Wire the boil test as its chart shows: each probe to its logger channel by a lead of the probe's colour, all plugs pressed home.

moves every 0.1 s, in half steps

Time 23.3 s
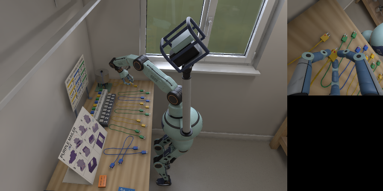C539 R471778651553584498510491401021t500479646i513507644m482510646e499698598

R462448493518582534500t500507497i496498498m508491496
R462446493512584532500t500509496i495497497m510490494
R462446493507586528500t500510496i495497497m511490494
R462446493500586523500t500511495i495497497m512488493
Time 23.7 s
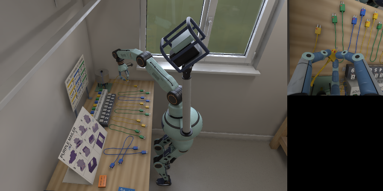C539 R462767648526595480451495413016t500480645i507504641m484511645e505691600

R460446493497588522500
R460448493490586518500m510487493
R457446489487584514500
R450454480497568508500
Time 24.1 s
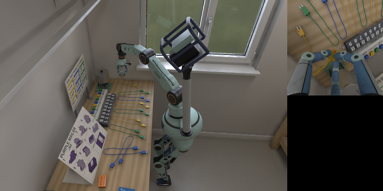C539 R453755646497594467411483458013t500480645i505503639m485511645e511686602

R440464466514546496500
R425476447537520483500t500508497i502501502m507487495
R413488434557498475500t500505498i507504504m501491498
R405492425572486476500i508504504
